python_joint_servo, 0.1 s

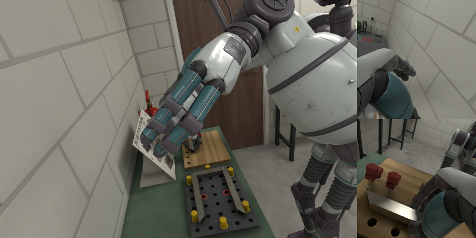R joints 89 26 -106 65 104 -104 -136, 666 -236 895, -1 -27 -96, -100 0 1, 18, tips 21 39 153, 33 78 154, 9 78 154. L joints 66 51 -14 114 16 -107 105, 708 501 1462, 81 -5 -59, -9 -99 -5, 119, tips 21 14 152, 30 -130 154, 6 -130 154. Torso joints 556. Base. Camera 676 799 1596, 3 -90 -44, -98 7 -19
right.servo_j([1.554, 0.457, -1.858, 1.134, 1.811, -1.823, -2.369])
right.gripper.move(0.018)
right.move_thumb(0.021, 0.039, 0.153)
right.move_index(0.033, 0.078, 0.154)
right.move_middle(0.009, 0.078, 0.154)
left.servo_j([1.145, 0.884, -0.244, 1.991, 0.282, -1.874, 1.824])
left.gripper.move(0.119)
left.move_thumb(0.021, 0.014, 0.152)
left.move_index(0.030, -0.130, 0.154)
left.move_middle(0.006, -0.130, 0.154)
torso.move(0.556)
base.move(0.000, 0.000, 0.000)

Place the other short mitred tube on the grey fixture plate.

right.servo_j([1.554, 0.457, -1.858, 1.135, 1.811, -1.823, -2.368])
right.gripper.move(0.004)
right.move_thumb(0.025, 0.074, 0.137)
right.move_index(0.031, 0.060, 0.148)
right.move_middle(0.008, 0.060, 0.146)
left.move_thumb(0.021, 0.013, 0.152)
